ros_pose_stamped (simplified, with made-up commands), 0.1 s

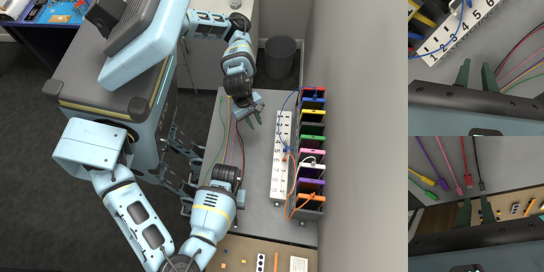R 320 -262 63, 4 -33 -94, 100 5 3, 19. L 369 86 102, 33 -17 -93, -78 -60 -17, 23. Base. Camera 425 -454 1025, -23 44 -87, 97 20 -16
right_pose: {position: {x: 0.3203, y: -0.2620, z: 0.0633}, orientation: {x: 0.681, y: 0.713, z: -0.106, w: 0.129}}
right_gripper: {position: 0.0193}
left_pose: {position: {x: 0.3688, y: 0.0864, z: 0.1017}, orientation: {x: -0.874, y: 0.447, z: -0.189, w: 0.001}}
left_gripper: {position: 0.0234}
base: {forward: 0.0000, left: 0.0000, turn_left: 0.000}

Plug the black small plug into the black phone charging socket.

right_pose: {position: {x: 0.3222, y: -0.2639, z: 0.0589}, orientation: {x: 0.674, y: 0.707, z: -0.137, w: 0.165}}
left_pose: {position: {x: 0.3634, y: 0.1123, z: 0.0970}, orientation: {x: -0.842, y: 0.515, z: -0.161, w: 0.002}}
base: {forward: -0.0001, left: -0.0001, turn_left: 0.000}
